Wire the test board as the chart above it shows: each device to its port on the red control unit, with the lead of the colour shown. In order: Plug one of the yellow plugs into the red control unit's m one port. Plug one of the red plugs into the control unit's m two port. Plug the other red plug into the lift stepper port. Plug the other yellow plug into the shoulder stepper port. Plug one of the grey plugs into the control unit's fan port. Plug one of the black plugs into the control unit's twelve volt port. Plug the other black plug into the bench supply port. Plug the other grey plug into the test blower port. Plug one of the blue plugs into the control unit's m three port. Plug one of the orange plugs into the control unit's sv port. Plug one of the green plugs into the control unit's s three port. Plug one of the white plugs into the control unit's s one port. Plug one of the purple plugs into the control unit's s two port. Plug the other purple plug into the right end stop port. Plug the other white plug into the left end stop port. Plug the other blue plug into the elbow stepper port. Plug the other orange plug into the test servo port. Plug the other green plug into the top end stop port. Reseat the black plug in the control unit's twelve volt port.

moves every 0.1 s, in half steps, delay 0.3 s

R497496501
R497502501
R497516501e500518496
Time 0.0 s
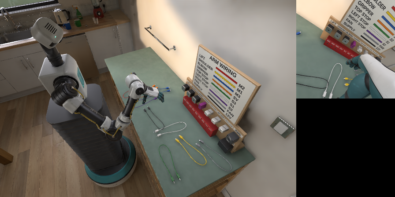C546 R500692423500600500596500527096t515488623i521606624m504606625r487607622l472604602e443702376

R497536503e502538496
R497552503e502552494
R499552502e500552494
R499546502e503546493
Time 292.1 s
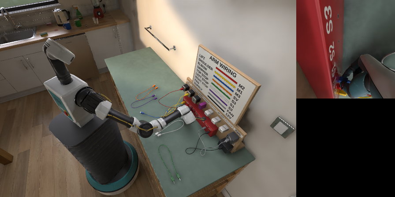C546 R570755452519512597495599488000t514538623i516559626m507545562r490544555l478542550e484711383

Rt500495500i500503499
R494492504t501490500i500506498m500500502r500499502l500499501
Rt501492501m500497504r500498506l501498505
Rm500500506r500498504l500499504
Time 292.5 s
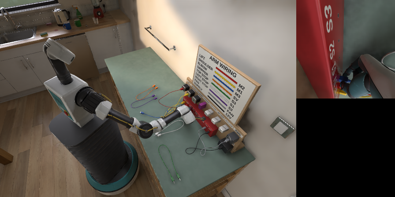C546 R570754452519512598495599489003t514536623i515564627m507545562r490544555l478542550e484711382

Ri500501500m500500506r500498506l501498504
Ri500499500m500500506r500500504l501499504
Ri500498500m500500505l501499504
Rm500499503r500500502l500501503
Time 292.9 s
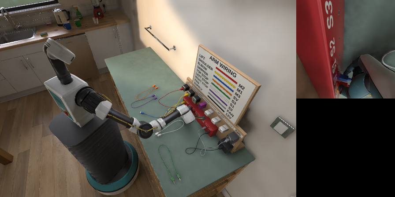C546 R570754453519511598496599489013t515528624i515568625m507544568r490541560l478540555e484711382

R497496497t501498500i500500501m499500502r500500502l500500502
R496494494i500501500
R494490484t500498500m500501501r500500501
R491484475r500499501
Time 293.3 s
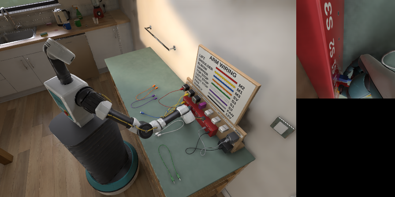C546 R570754452519511598495599489012t515528624i515567625m507543573r490541564l478539559e484711382

R488468467
R483446463
R481422468
R478402480498500499500
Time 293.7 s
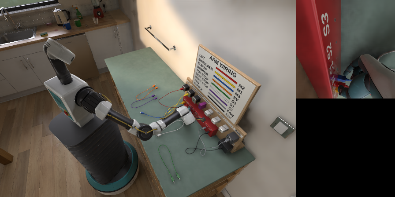C546 R569751448519511597495599489015t515526624i515568625m507544574r490540566l478539560e483709375

R477390497496498498500
R479384513495498496500
R481382525493498495500
R482380532490498493500
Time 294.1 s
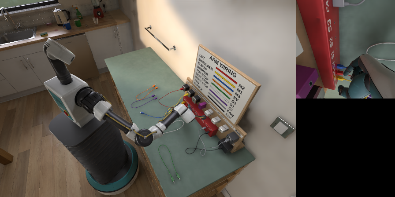C546 R565733443519513597496599488015t515526624i515568625m507544574r490540566l478539560e485697359

R483382541486496492500
R479388550485496489500
R475408559483496489500
R472432566480496485500
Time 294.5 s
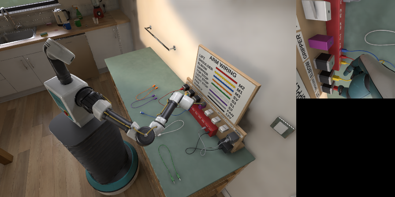C546 R561707451518521596501598479015t515526624i515568625m507544574r490540566l478539560e488690360

R470466572480496485500
R471504568479498487500
R476526553484498491500
R483530534490498493500
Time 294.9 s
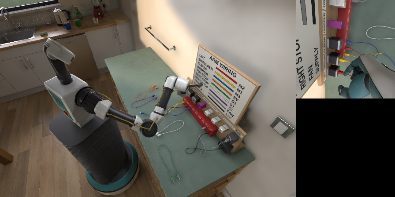C546 R557696462518531593510594467015t515526624i515568625m507544574r490540566l478539560e491700383

R489522515
R494510504
hold
R497496501498500499500
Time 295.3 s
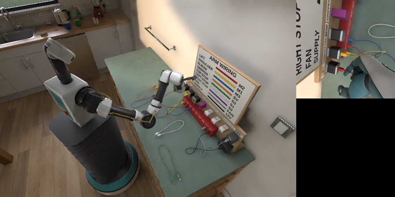C546 R554702470519538591515590459015t515526624i515568625m507544574r490540566l478539560e488707397

hold
hold
hold
hold
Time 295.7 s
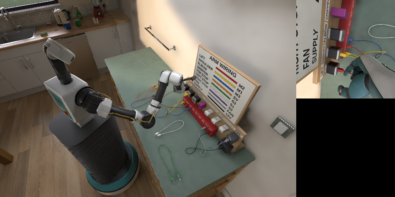C546 R554702470519538590515590459015t515526624i515568625m507544574r490540566l478539560e488707398

B500504504
B500516517
B499532534
B498545547
R485492511 B498551553
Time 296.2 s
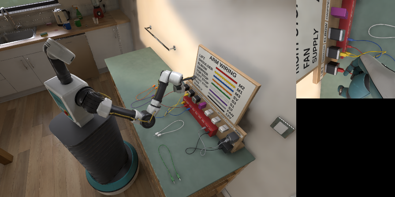C546 R553702472518538591515590459015t515526624i515568625m507544574r490540566l478539560e486707402

B499549551
B499539541
B499524526
hold
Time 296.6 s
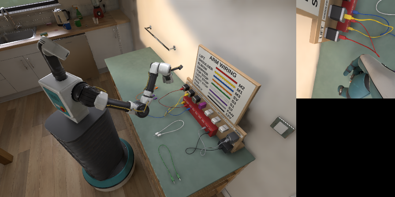C546 R526702509505539592521590461015t515526624i515568625m507544574r490540566l478539560e470708430

hold
R506500496502500501500
hold
hold
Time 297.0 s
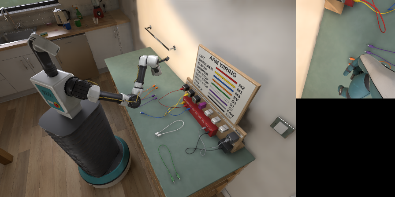C546 R514702522499539592524590463015t515526624i515568625m507544574r490540566l478539560e465707436

hold
hold
hold
R502498496
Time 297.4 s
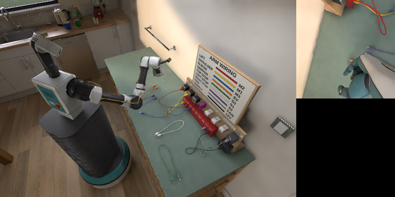C546 R514702522499538592523590463015t515526624i515568625m507544574r490540566l478539560e465708437

hold
R496496500
R493500501497500497500
R489508500492500492500
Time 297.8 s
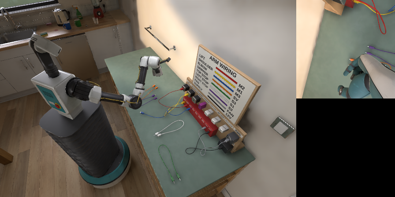C546 R515702521499538592523590463015t515526624i515568625m507544574r490540566l478539560e465707437

R484522502484500487500
R479536504476500479500
R474544506470502474500
R471550507467502471500
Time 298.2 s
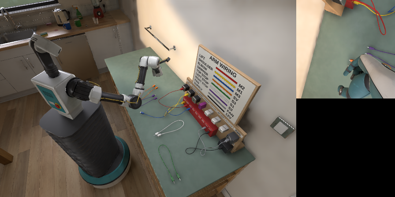C546 R514704521500542591526588460015t515526624i515568625m507544574r490540566l478539560e462710440

R469554506465502470500
R467556506465502470500
R467558506464502467500
R467560506462502467500
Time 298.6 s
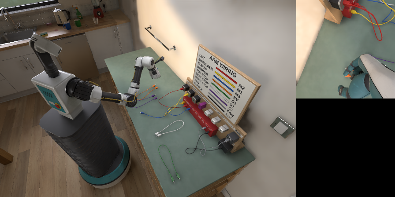C546 R510714523509559580540572443015t515526624i515568625m507544574r490540566l478539560e449717453

R465566507458502465500
R462568508457502462500
R464566509459500463500
R466562508462500467500
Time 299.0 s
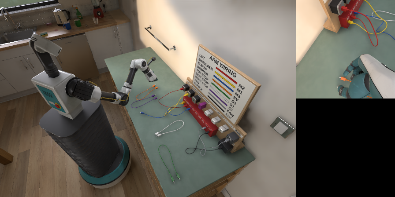C546 R504728523525574562552544427015t515526624i515568625m507544574r490540566l478539560e431724462

R474546506471500475500
R481530503482502481500
R489514500491500490500
R494504500497500497500
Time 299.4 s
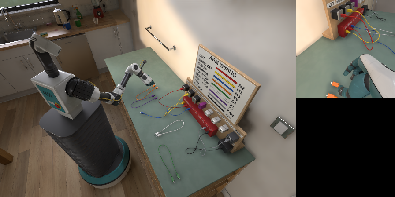C546 R498742524543581539558508419015t515526624i515568625m507544574r490540566l478539560e417727465

hold
R498496499
hold
R502498501
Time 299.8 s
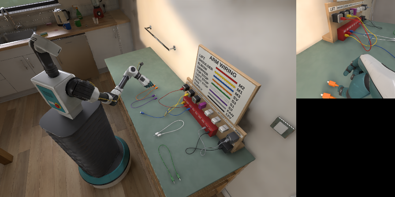C546 R497745524548581534558500419015t515526624i515568625m507544574r490540566l478539560e416727465

R513502505
R526510511
R539524516
R542540518
R529548512
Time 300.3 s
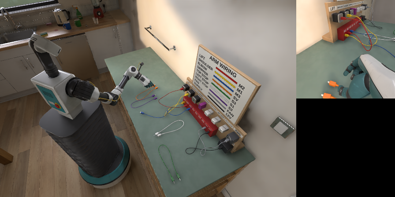C546 R499746525548581534558500418015t515526624i515568625m507544574r490540566l478539560e418726466

R514550508502500501500
R505542504
R501530503
R500518500
